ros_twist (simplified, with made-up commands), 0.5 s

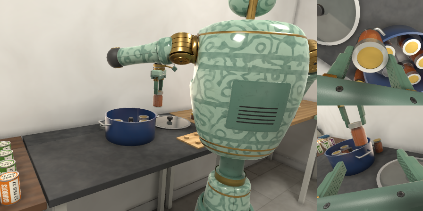R 435 97 193, 0 100 -1, 100 0 0, 90. L 389 337 241, 0 0 -100, -95 32 0, 58. Base. Camera -872 290 479, 97 3 -25, 5 -100 6

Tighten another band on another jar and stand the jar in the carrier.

right_twist: {linear: {x: 0.000, y: 0.000, z: 0.000}, angular: {x: 0.00, y: 0.00, z: 0.00}}
right_gripper: {position: 0.091}
left_twist: {linear: {x: -0.066, y: 0.196, z: -0.001}, angular: {x: 0.00, y: 0.00, z: 2.05}}
left_gripper: {position: 0.047}
cmd_vel: {linear: {x: 0.000, y: 0.000}, angular: {z: 0.000}}
